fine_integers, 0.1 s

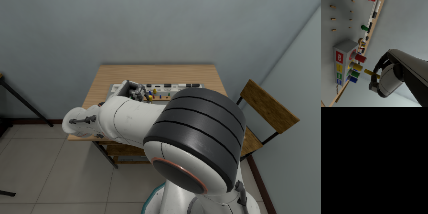R 408 321 971, 39 -89 -23, 92 40 1, 0, tips 25 52 154, 26 81 156, 9 64 89, -14 60 80, -31 59 73. Camera 14 178 1435, 61 16 -77, 26 -97 0
40789,32093,97104,10366,15687,-8008,0,2471,5153,15380,2597,8076,15616,890,6377,8853,-1447,6028,7995,-3116,5913,7250

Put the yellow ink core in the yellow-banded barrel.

40701,32171,96919,10376,15807,-8040,0,2497,5587,15198,2647,7664,15390,892,6320,8880,-1474,6036,7991,-3055,5908,7240
